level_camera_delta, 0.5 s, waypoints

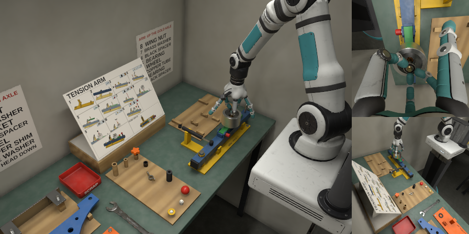R 271 791 1077, 0 100 -1, 10 1 99, 21, tips 0 -21 133, 97 -31 142, 10 14 133, -11 15 133, -89 -29 145. Base. Camera 953, 1 61 79, 100 -2 0

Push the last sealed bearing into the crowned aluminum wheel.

R500518500501499501486t500509494i502499499m496492494r505492494l500500500
